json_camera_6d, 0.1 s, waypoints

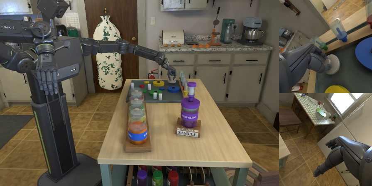R -306 -24 739, 3 92 39, 32 37 -88, 81, tips 13 -10 103, 18 89 104, 3 90 105, -11 90 102, -24 88 86. L 252 -113 1604, 3 91 40, -94 16 -29, 7, tips 13 -27 104, 14 -55 105, 5 -37 57, -8 -34 52, -17 -33 47. Base. Camera 1447, -2 -92 -39
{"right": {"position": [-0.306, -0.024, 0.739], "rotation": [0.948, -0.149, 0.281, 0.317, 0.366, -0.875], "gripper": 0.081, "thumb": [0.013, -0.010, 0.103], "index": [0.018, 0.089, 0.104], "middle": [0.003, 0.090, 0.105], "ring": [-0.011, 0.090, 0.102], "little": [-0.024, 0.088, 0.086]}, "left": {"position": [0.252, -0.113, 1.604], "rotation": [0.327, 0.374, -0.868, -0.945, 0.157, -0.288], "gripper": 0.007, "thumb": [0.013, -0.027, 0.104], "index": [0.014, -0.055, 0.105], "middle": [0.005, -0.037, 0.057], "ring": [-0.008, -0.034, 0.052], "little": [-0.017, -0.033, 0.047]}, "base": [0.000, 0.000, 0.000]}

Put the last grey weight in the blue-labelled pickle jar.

{"right": {"position": [-0.306, -0.024, 0.738], "rotation": [0.944, -0.152, 0.293, 0.329, 0.366, -0.870], "gripper": 0.081, "thumb": [0.013, -0.010, 0.103], "index": [0.018, 0.089, 0.104], "middle": [0.003, 0.090, 0.105], "ring": [-0.011, 0.090, 0.102], "little": [-0.024, 0.088, 0.086]}, "left": {"position": [0.217, -0.109, 1.514], "rotation": [0.255, 0.384, -0.887, -0.967, 0.127, -0.223], "gripper": 0.000, "thumb": [0.015, -0.042, 0.099], "index": [0.016, -0.039, 0.100], "middle": [0.005, -0.037, 0.055], "ring": [-0.008, -0.034, 0.049], "little": [-0.017, -0.033, 0.045]}, "base": [0.000, 0.000, 0.000]}
